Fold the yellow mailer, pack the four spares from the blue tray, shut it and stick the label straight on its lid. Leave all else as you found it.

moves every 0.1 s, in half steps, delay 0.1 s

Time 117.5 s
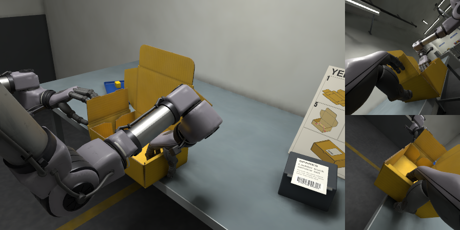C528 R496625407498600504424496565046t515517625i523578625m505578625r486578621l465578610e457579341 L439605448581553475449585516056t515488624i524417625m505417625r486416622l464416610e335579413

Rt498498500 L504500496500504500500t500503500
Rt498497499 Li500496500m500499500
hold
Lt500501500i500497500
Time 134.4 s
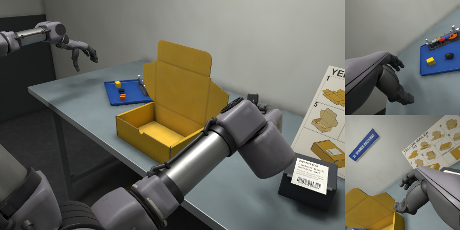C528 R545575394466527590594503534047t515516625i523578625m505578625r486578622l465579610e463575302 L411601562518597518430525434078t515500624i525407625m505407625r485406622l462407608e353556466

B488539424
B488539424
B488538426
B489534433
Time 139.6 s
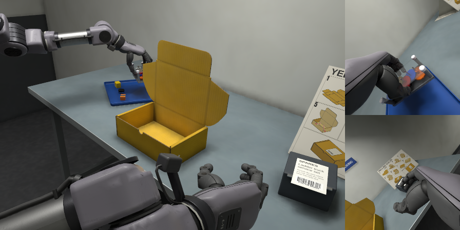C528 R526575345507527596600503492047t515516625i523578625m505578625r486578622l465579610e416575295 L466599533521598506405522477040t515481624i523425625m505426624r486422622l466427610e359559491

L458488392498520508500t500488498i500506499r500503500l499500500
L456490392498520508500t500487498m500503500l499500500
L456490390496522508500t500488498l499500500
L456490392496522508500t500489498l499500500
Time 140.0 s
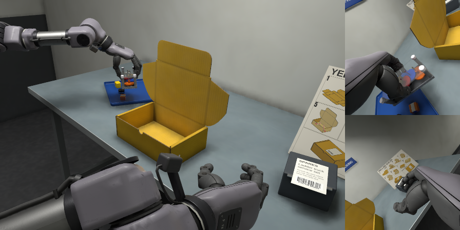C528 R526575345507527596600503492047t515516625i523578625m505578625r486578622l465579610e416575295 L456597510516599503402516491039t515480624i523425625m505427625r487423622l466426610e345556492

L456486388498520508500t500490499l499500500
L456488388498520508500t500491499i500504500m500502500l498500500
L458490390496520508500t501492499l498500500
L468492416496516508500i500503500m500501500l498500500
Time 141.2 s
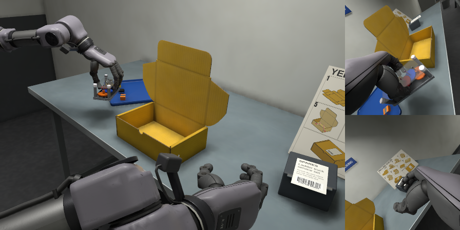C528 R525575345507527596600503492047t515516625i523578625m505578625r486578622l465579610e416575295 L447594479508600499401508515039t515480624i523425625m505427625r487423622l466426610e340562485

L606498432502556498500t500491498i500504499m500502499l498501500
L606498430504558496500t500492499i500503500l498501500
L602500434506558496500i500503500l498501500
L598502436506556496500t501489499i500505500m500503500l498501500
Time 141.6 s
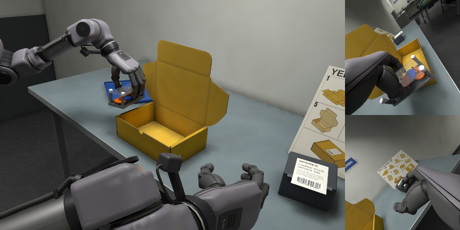C528 R526575345507527596600503492047t515516625i523578625m505578625r486578622l465579610e416575295 L469594465509600497416509554040t515481624i523425625m505427624r487423622l466426609e373577463

L592512442504544496500i500505499r500502500l498501500
L574528454504530496500i500505499l498501500
L542552472502514498500t500491498i500504499m500502499l498501500
L516570490t500493499i500503500l498501500
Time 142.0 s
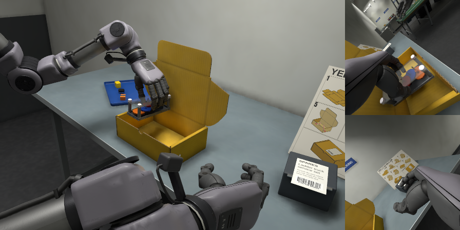C528 R526575345507527596600503492047t515516625i523578625m505578625r486578622l465579610e416575295 L486601454511599497432510573039t515480624i523425625m505427625r487423622l466426609e393576450

L502576500t500494499i500503500l498501500
L500572502t500492499i500504500l498501500
L500556502t500490499l498501500
L500538502l498501500
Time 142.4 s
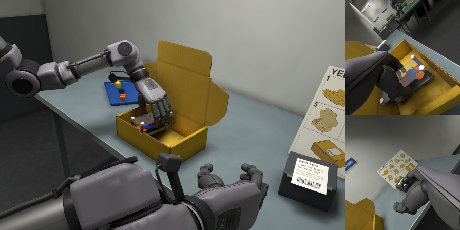C528 R526575345507527596600503492047t515516625i523578625m505578625r486578622l465579610e416575295 L486615454511599497432510573039t515481624i523425625m505427625r487423622l466426609e392577447

L500520502t500491499l497501500
L500508500t500493499i500503500l498501500
L500502500t500498500i500501500m500501500r500501500l499500500
Lt500501500i500499500m500499500r500499500
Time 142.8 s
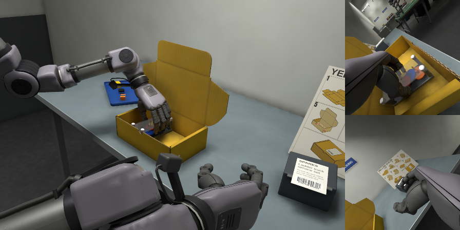C528 R526575345507527596600503492047t515516625i523578625m505578625r486578622l465579610e416575295 L486618454511599497432510572041t515482625i523425625m505427625r487423622l466426609e391577447

Ll500499500
Li500499500m500499500r500499500l500498500
Lt500501500i500499500m500498500r500499500
Lt500503500i500497500m500497500r500496500l499496500
Lt500507500i501493500m500493500r499493500l499494500
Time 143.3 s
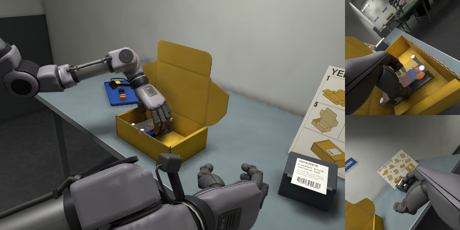C528 R526575345507527596600503492047t515516625i523578625m505578625r486578622l465579610e416575295 L486618454511599497432510572045t515484625i523422625m505424625r486421622l466424609e391577447

Lt500511499i501489499m500490500r499491500l498492500
Lt500514499i501489499m500488500r499490500l498489500
Lt500512500i501490500m500488501r499490500l498490499
Lt500507500l499493498
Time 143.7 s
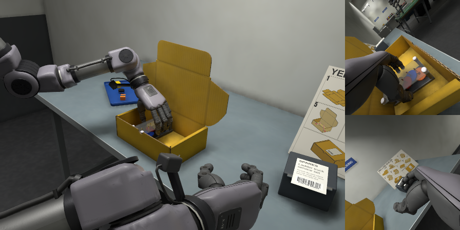C528 R526575345507527596600503492047t515516625i523578625m505578625r486578622l465579610e416575295 L486618454511599497432510572073t515498624i525409625m505411625r485409622l463411609e391577447

Lr500497500l499496499
hold
hold
hold
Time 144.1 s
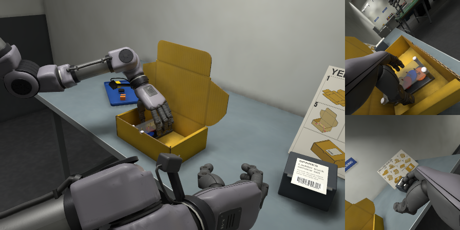C528 R526575345507527596600503492047t515516625i523578625m505578625r486578622l465579610e416575295 L486618454511599497432510572078t515500624i525406625m505407626r485406622l462407608e391577447

L500490500
L500472500
L500436500
L498406502
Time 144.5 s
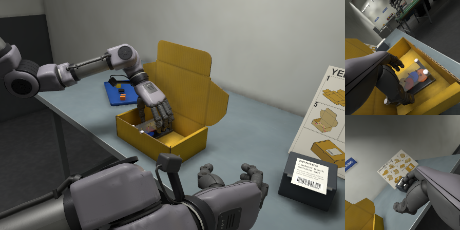C528 R526575345507527596600503492047t515516625i523578625m505578625r486578622l465579610e416575295 L486612454511599497432510572078t515500624i525406625m505407626r485406622l462407608e392577448

L488400508
L474416520
L444450548498492504500
L420480574496482504500t500497500i500502500m500501499l501507502
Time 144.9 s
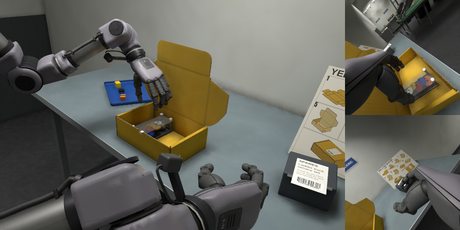C528 R526575345507527596600503492047t515516625i523578625m505578625r486578622l465579610e416575295 L480594459511599497430509571078t515500624i525406625m505407626r485406622l462407608e388576456

L408498586496476504500t500493500i499506500m500505499r500504500l502510502
L408502586496474504500t500490500i499509500m500508500r501508500
L410502586496474504500t500489500i499510500m500510500r501510500l501505500
L410500586496474504500t500494500i500505500m500510500r501511500l501504500
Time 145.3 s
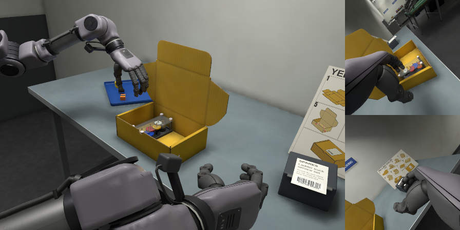C528 R526575345507527596600503492047t515516625i523578625m505578625r486578622l465579610e416575295 L460594478508600497418509556061t515491624i524415625m505415625r486413622l464417610e360567482

L418502588496474502500t500495500i500505500m500505500r500504500l501504500
L426504590498476502500t500496500i500505500m500504500r500505500
L442508598498478502500t500496500i500503500m500500501
L462514608498480502500t500501500m500501500r500501500
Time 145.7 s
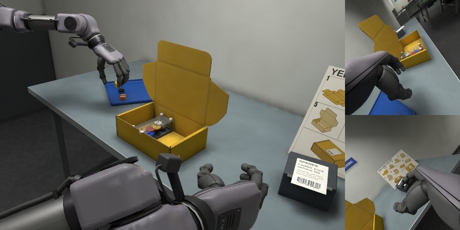C528 R526575345507527596600503492047t515516625i523578625m505578625r486578622l465579610e416575295 L444595497507600496409508540049t515485624i523421625m505421625r486420622l465421610e340533505

L478520620500480500500t499500500i500501500r500501500
L488524622502480500500t500494500i500504500m500503500
L496528622502482500500t500499500i500501500m500501500
L504530620502484500500
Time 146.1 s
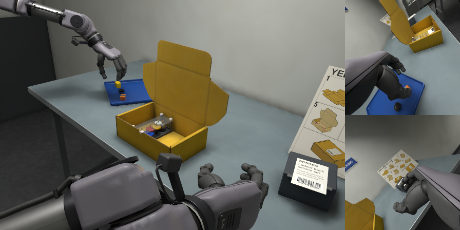C528 R526575345507527596600503492047t515516625i523578625m505578625r486578622l465579610e416575295 L441600523507600497404508527044t515482624i523423625m505422625r486421622l465421610e342529507

L510530620502484502500
L512532614504486502500
L510524576502490500500
L506510526
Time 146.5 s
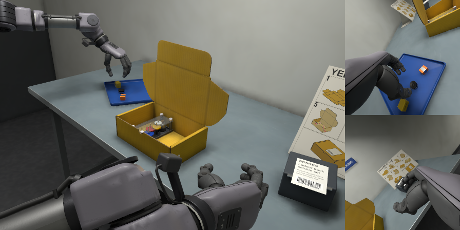C528 R526575345507527596600503492047t515516625i523578625m505578625r486578622l465579610e416575295 L443606545508600498402508517047t515485624i523422625m505422625r486421622l465421610e355544502

L500502504502500502500
hold
hold
L502500498
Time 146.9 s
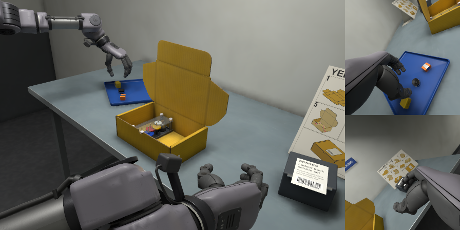C528 R526575345507527596600503492047t515516625i523578625m505578625r486578622l465579610e416575295 L443606546507600498402507517047t515485624i523422625m505422625r486421622l465421610e356544502

hold
L502512494
L508536482
L512558474
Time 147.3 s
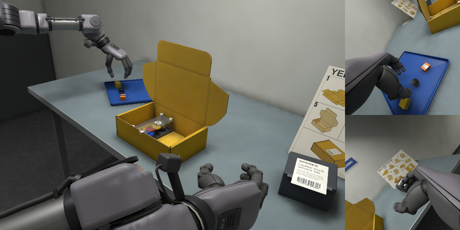C528 R526575345507527596600503492047t515516625i523578625m505578625r486578622l465579610e416575295 L444609544507600499402507517047t515485624i523422625m505422625r486421622l465421610e356546500

L508564480
L502558494t500497500i500503500m500503500r500503499l500502500
L500542502t500495500i500505500m500505500r500506499l501504500
L500528502m500505500
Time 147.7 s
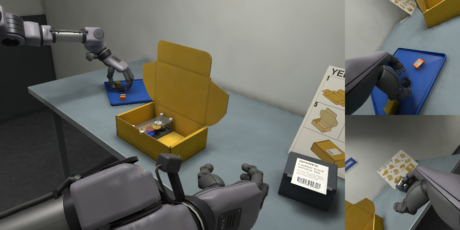C528 R526575345507527596600503492047t515516625i523578625m505578625r486578622l465579610e416575295 L445621542507600498402507517043t515483624i523424625m505425625r487424621l466423610e362553496

L500514500t500496500i500504500m500504500r500504500l501504500
L498506500t500499500i500501500m500501500
Lt500494499i500504499m500502499
Lt500499500i500501500m500501500
Lt500498500i500501500r500503500l501503500
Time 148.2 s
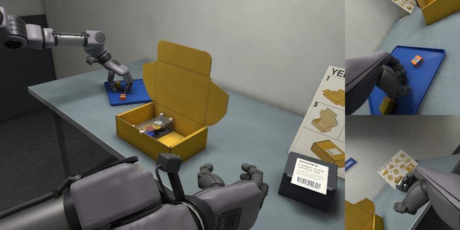C528 R526575345507527596600503492047t515516625i523578625m505578625r486578622l465579610e416575295 L444623542507600499402507517032t515477624i523430625m505429625r487428621l466427610e363554495

Lt500495499i500503500m500502500r501506500l501506500
Lt500499500i500501500m500502500r500501500l500501500
Lt500497500i500504500m500505500r500503500l501502500
Lt500499501i500504500r500504500l501504500
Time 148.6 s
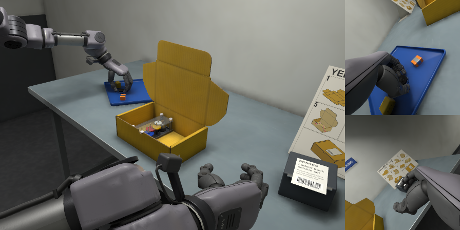C528 R526575345507527596600503492047t515516625i523578625m505578625r486578622l465579610e416575295 L444623542507600499402507517029t515475624i522431625m505431625r487431621l467430610e363554495

Lt500498501m500505500
L500502500t500497500i500504500m500505500r500504500l501505500
Lt500499500i500504500m500501500r500504500l501506500
Lt500501500i500504500m500499500r500504500l501506500
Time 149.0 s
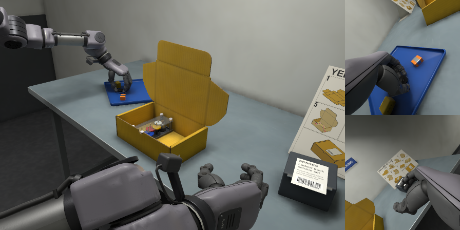C528 R526575345507527596600503492047t515516625i523578625m505578625r486578622l465579610e416575295 L445623542507600499402507517023t515474624i522436625m505435626r488437621l469437610e363554495

Li500504500r500504500l501506500
Lt500495499i500501499m500503499r500503500l500501500
Lt501488498i500503499m500505499
L500500500t501486497i500504499
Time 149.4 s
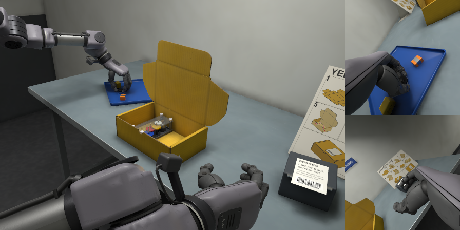C528 R526575345507527596600503492047t515516625i523578625m505578625r486578622l465579610e416575295 L444623542507600499402507517022t515473624i522437625m505435625r488441621l469441610e363554495

L500490500t501489497i500504499
L500478500t501489497i499507498m500506498r500502500l500501500
L500460500m500507498
L502440500t501489497
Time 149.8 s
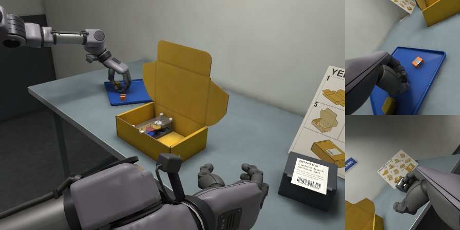C528 R526575345507527596600503492047t515516625i523578625m505578625r486578622l465579610e416575295 L444619542507600499402507517020t515472624i522437625m505435626r488443621l469441610e360552497

L500430500
L500432500t501488497
L500454500t501487497
Lt501486497
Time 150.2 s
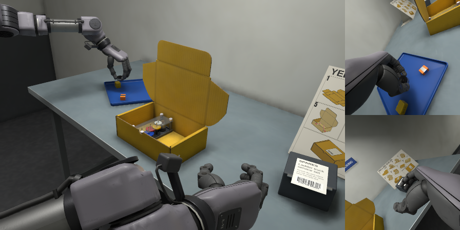C528 R526575345507527596600503492047t515516625i523578625m505578625r486578622l465579610e416575295 L444606542507600499402507517020t515472624i522438625m505435626r488443621l469441610e354545502

hold
Lt501486496i499507498m500507497
hold
hold
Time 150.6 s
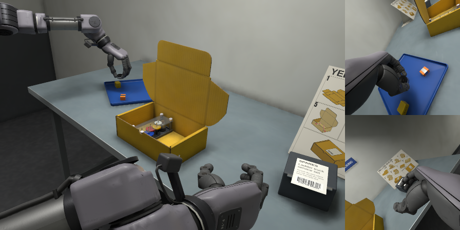C528 R526575345507527596600503492047t515516625i523578625m505578625r486578622l465579610e416575295 L445606542507600499402507517020t515471624i522438625m505435626r488443621l469441610e354544502

Lt501485496
L500498502i499508498
Lt502485496
hold
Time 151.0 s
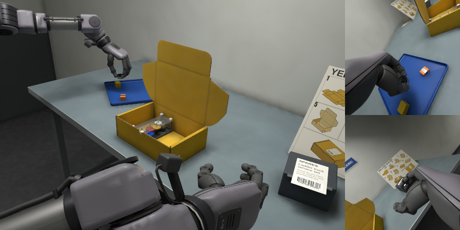C528 R526575345507527596600503492047t515516625i523578625m505578625r486578622l465579610e416575295 L445605542507600499402507517020t515471624i522438625m505435626r488443621l469441610e354544502

hold
L502492448500504500500
L504482394500510498500
L504482366500514498500
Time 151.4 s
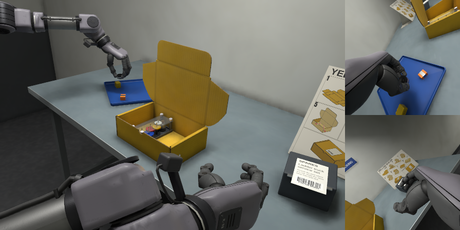C528 R526575345507527596600503492047t515516625i523578625m505578625r486578622l465579610e416575295 L445603532507600499402507520020t515471624i522438625m505435626r488443621l469441610e348542503

L510482366498516498500
L522484372498516498500
L530488372498516498500
L536492372498516500500
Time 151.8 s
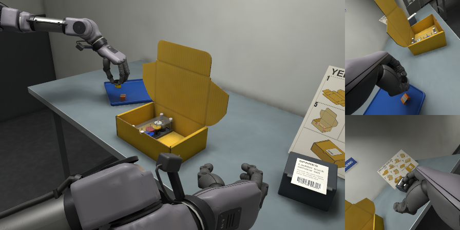C528 R526575345507527596600503492047t515516625i523578625m505578625r486578622l465579610e416575295 L449600504508600498405508531020t515471624i522438625m505435626r488443621l469441610e343546499

L544494376500518500500
L554496382500518500500
L560500384500520500500
L564500386500520500500
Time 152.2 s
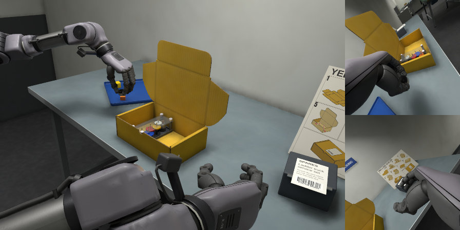C528 R526575345507527596600503492047t515516625i523578625m505578625r486578622l465579610e416575295 L459599478508600497410508543020t515471624i522438625m505435626r488443621l469441610e357570478

L566500384500520500500
L568500388500520502500
L570500388500520502500
L574500388500520502500
